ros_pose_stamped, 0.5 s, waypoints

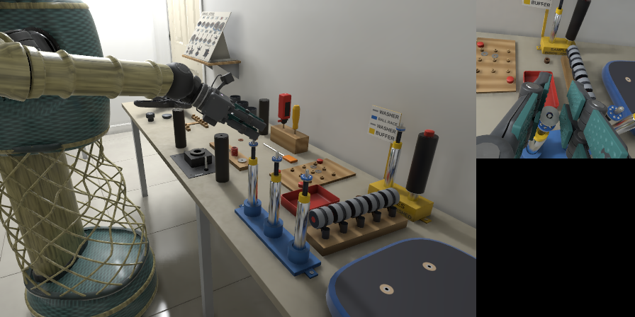R 746 -322 279, 82 16 -55, 19 -98 0, 23. Base. Camera 754 -1142 561, -6 91 -42, 100 6 0
pose: {position: {x: 0.7462, y: -0.3221, z: 0.2785}, orientation: {x: -0.876, y: -0.083, z: -0.473, w: 0.046}}
gripper: {position: 0.0227}
base: {forward: 0.0000, left: 0.0000, turn_left: 0.000}

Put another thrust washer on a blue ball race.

pose: {position: {x: 0.7455, y: -0.3220, z: 0.2668}, orientation: {x: -0.876, y: -0.083, z: -0.474, w: 0.047}}
gripper: {position: 0.0201}
